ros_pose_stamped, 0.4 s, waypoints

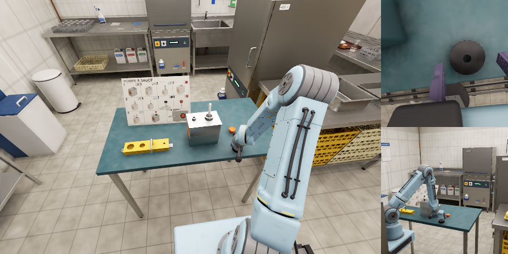R 537 -133 904, 46 0 -89, -1 -100 -1, 71. Base. Camera 22 173 1578, 71 -9 -70, -13 -99 0
pose: {position: {x: 0.5374, y: -0.1328, z: 0.9037}, orientation: {x: -0.972, y: 0.004, z: -0.234, w: 0.003}}
gripper: {position: 0.0713}
base: {forward: 0.0000, left: 0.0000, turn_left: 0.000}

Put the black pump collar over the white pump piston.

pose: {position: {x: 0.5360, y: -0.1357, z: 0.8755}, orientation: {x: -0.972, y: 0.003, z: -0.236, w: 0.002}}
base: {forward: 0.0000, left: 0.0001, turn_left: 0.000}
